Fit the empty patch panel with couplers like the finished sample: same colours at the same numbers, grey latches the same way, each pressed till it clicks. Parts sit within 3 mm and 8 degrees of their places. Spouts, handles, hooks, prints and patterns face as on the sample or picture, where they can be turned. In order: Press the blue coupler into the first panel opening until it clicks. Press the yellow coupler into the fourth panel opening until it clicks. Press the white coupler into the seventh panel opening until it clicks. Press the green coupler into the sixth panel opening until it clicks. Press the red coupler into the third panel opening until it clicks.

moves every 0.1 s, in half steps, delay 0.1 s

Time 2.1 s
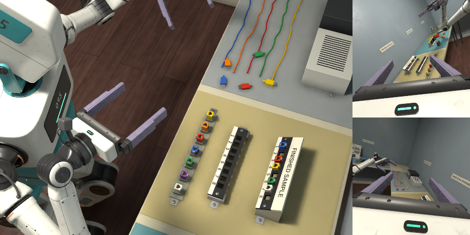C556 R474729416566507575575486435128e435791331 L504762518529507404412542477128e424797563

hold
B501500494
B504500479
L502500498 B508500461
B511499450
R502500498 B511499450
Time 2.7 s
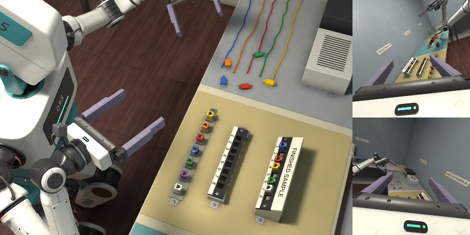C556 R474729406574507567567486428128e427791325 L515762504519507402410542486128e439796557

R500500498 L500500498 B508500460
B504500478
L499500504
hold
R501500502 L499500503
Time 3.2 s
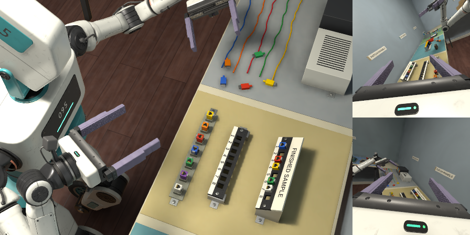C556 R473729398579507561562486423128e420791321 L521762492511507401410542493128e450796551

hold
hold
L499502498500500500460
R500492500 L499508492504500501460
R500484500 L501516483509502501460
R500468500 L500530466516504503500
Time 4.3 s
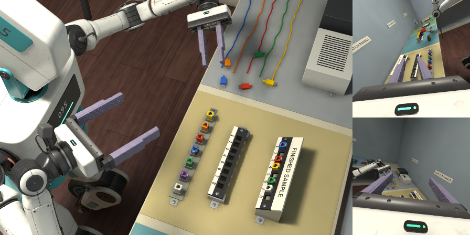C556 R473716398579507562562486423128e426776321 L520777476504533406407536508033e454793551

L488564430534506508500
R500496500 L486562431532506507500
L483560434532506507500
L481560435534506508500
L477558436534506508500
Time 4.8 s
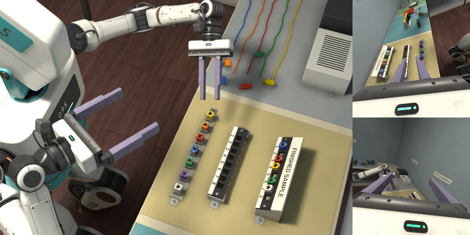C556 R473714398579507561562486423128e427775321 L516795457496561421406524523033e465791542

L476556438532506509500
L473554443532506509500
L471550444532506507500
L472544452530506507500
L475536462525504507500
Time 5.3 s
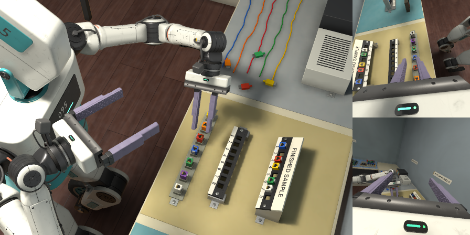C556 R473714398579507561562486423128e427775321 L509810440486582444406507534033e476790526

L483526474518502503500
L489516485509502501500
L494506494504502501500
hold
hold
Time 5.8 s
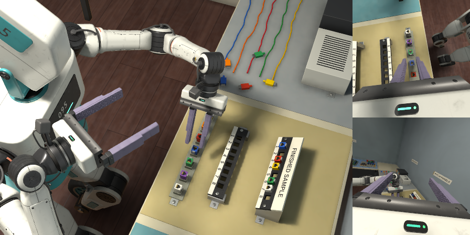C556 R473714398579507561562486423128e427775321 L505815435482588455407500537033e479790520

L500500500
L500502500
L499512498
L499522498
L500530500499500503500
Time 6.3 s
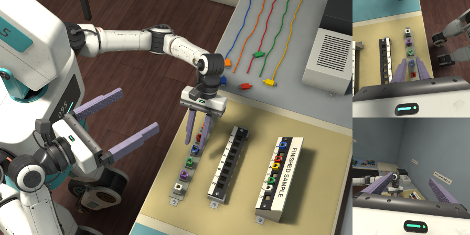C556 R473714398579507561562486423128e427775321 L505817435482587455407500537033e478791521

L502530499
L502526499
L500518500
hold
hold
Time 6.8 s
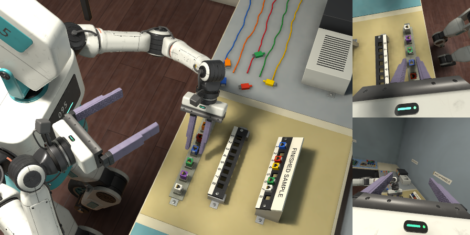C556 R473714398579507561562486423128e427775321 L505823435481587454407500537033e477793521

L500500500500500500467
hold
hold
hold
hold
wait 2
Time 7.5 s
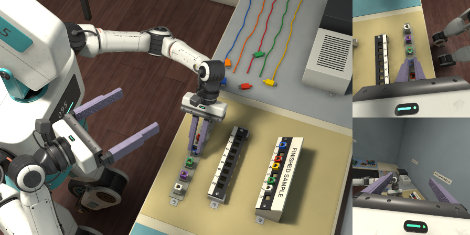C556 R473714398579507561562486423128e427775321 L505823435481587454407499537017e477793521

hold
L500486500
L500472500
L504466501500496500500
L509466501500490500500e505492496
L516470505500478500500
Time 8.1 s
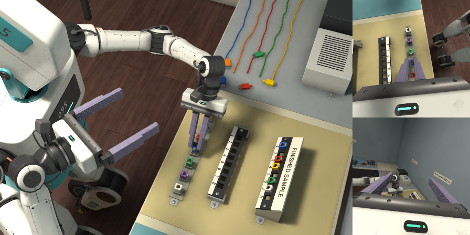C556 R473714398579507561562486423128e427775321 L506816435483587454406499533017e478791521

L523476507500468500500
L528480508500464500500
L530484509500462500500
L532488509500462500500
L535490510499462498500
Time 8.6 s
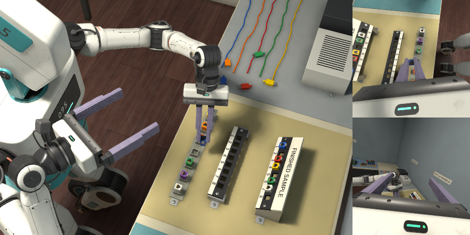C556 R473714398579507561562486423128e427775321 L514811437499587451400499500017e477789524

L535490510499462498500
L533492510500462500500
L533494510500462500500
L535496510500460500500
L535496510500460500500
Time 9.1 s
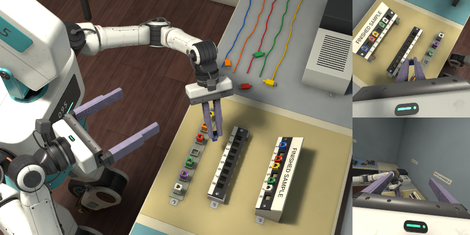C556 R473714398579507561562486423128e427775321 L523809440517587454407499464017e477788526

L535498510500462500500
L535500510500462500500
L535500510500462500500
L533502510501462497500
L533502510501462497500
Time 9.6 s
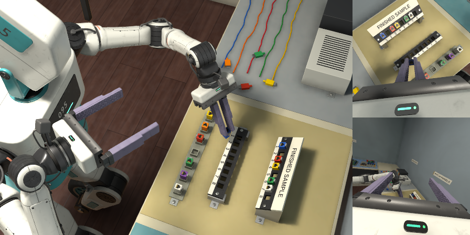C556 R473714398579507561562486423128e427775321 L533809443533587463426500433017e478788524

L535504510500462500500
L535508510500462500500e507506477
L530514509500462500500e505510477
L523518507500462500500e505510477
L514522506500470500500
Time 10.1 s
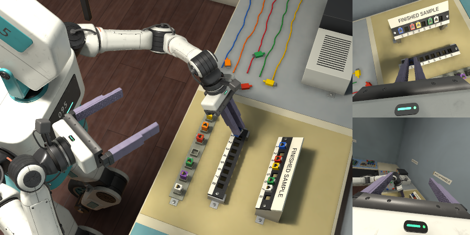C556 R473714398579507561562486423128e427775321 L541812445544587477455499411017e480789518

L505524503499482498500
L500514500499492498500
L500504500
hold
hold
L498508501503500501500
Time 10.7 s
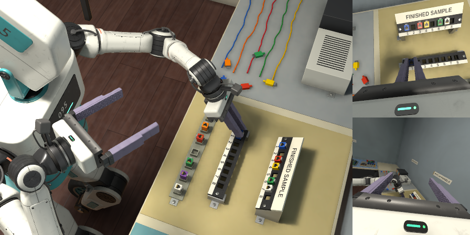C556 R473714398579507561562486423128e427775321 L542815446546587481463499407017e480791518

L500516500
L502518499
L503516501
L503516501
hold
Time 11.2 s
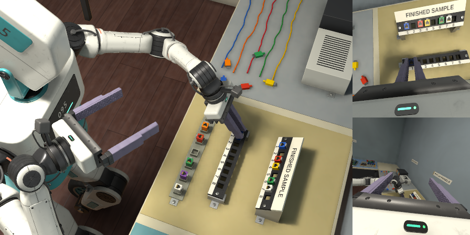C556 R473714398579507561562486423128e427775321 L542819446546587482463500407017e479792518

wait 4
L501498502
hold
hold
L501510502
L500520500
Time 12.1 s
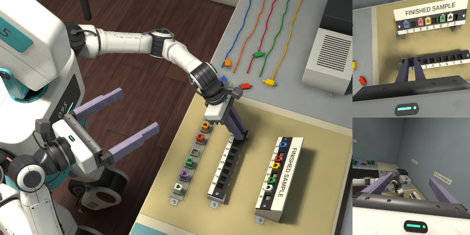C556 R473714398579507561562486423128e427775321 L542819446546587482463500407017e479792518

R500502500 L500532500
L500534500
L501542502
L501554502
L501558502
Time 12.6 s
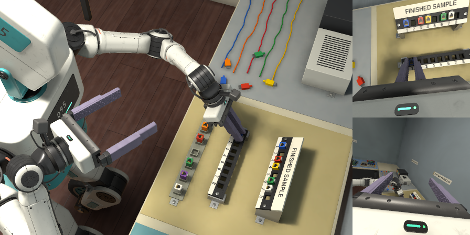C556 R472714398579507562562485423128e426775321 L542821446548586481463500407017e477794519

L501556502
L501540502
L501524502
L501508502
L501496502
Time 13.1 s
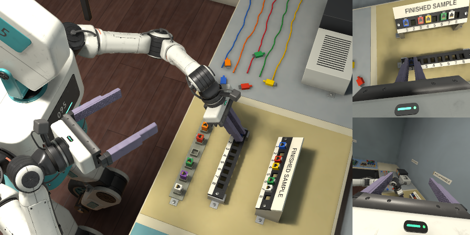C556 R473714398579507561562486423128e426775321 L542822446547586481463500407017e478793519

L501492502
hold
hold
L501492502501500504516
hold
hold
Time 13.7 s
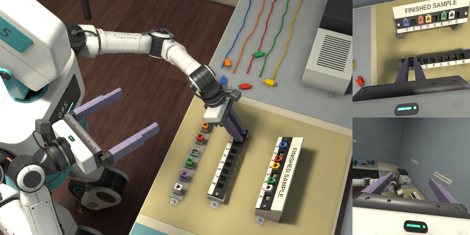C556 R473714398579507561562486423128e427775321 L543821446547586482463500407025e478793519

hold
hold
hold
L499494498
L499480498
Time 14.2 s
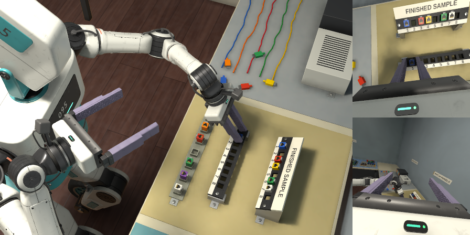C556 R473714398579507561562486423128e426775321 L542820446545587482463500407033e479792518

L494472506
L484468516
L470472531
L454478546
L441488559
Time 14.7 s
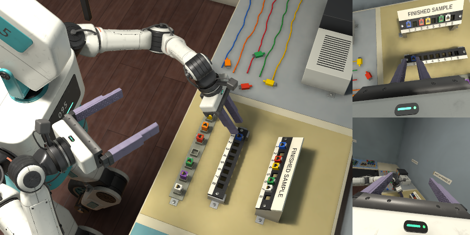C556 R473714398579507562562486423128e426775321 L536812452546587482463500407033e477790524

L439496564
L442504561
L451510549
L464514537
L476516523
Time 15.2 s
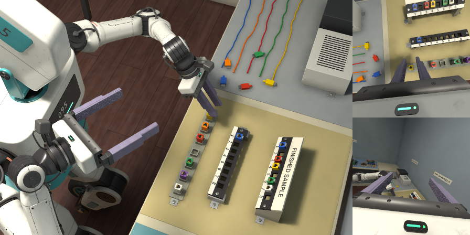C556 R473714398578507562562486423128e426775321 L522813467546587482463500407033e466789542

L487514513
L496508506501500502500
hold
hold
L499500498
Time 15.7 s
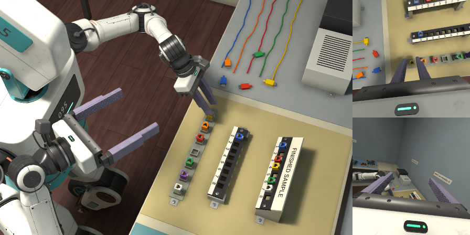C556 R473714398579507561562486423128e426775321 L520815469545587482463500407033e464788544

hold
hold
L500502500
hold
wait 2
L502518499
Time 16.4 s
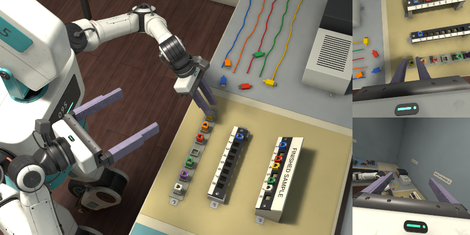C556 R473714398579507561562486423128e426775321 L520815468545587482463500407033e464789544

L502534499
L500536500
L500528500
L500516500
hold
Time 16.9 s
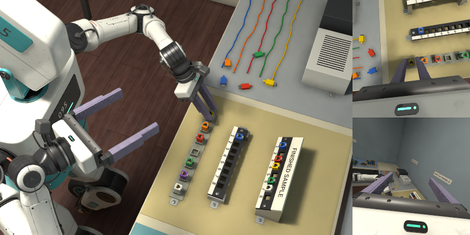C556 R473714398579507561562486423128e426775321 L520823468545587482463500407033e462791545

hold
L500500500500500500467
hold
hold
hold
hold
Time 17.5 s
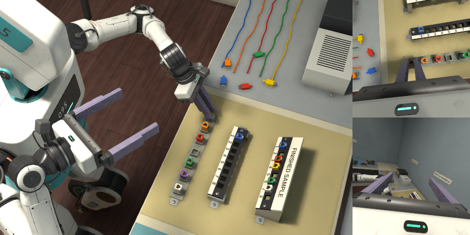C556 R473714398579507561562486423128e426775321 L520823468545587482463500407017e462791545

hold
L500486500
L499472498
L501462491
L508458480
L516460459
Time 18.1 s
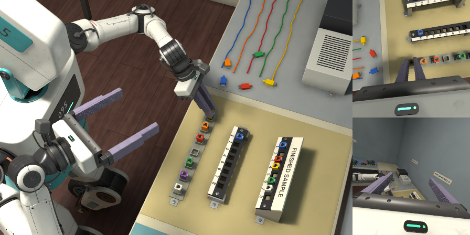C556 R473714398579507561562486423128e426775321 L521817467545587482463500407017e466789541

L522466438
L530474423
L533482414e552482420
L533490412e544480421
L533494414499498498500e534488422
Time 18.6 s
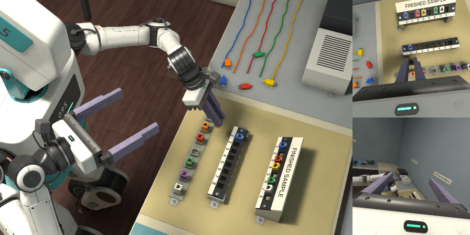C556 R473714398579507561562486423128e427775321 L528809448545588483463500407017e480787520

L529502421
L527510433
L519516450
L512520465
L507522483
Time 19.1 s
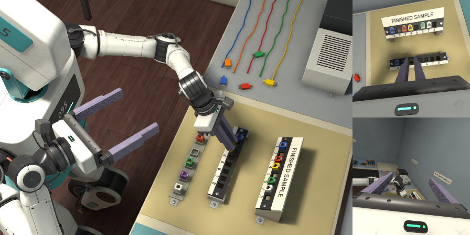C556 R473714398579507561562486423128e426775321 L535811430545588483464500407017e484786505

L503524495
L500516500
hold
hold
hold
hold
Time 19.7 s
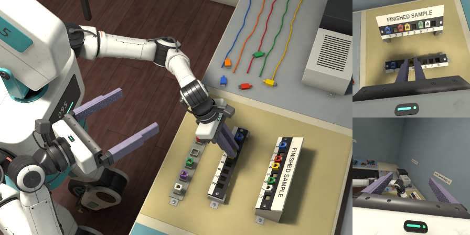C556 R473714398579507561562486423128e426775321 L535815428545588483464500407017e484788505

hold
L501498502
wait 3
L498508501500502500500
L497516499
L499520498
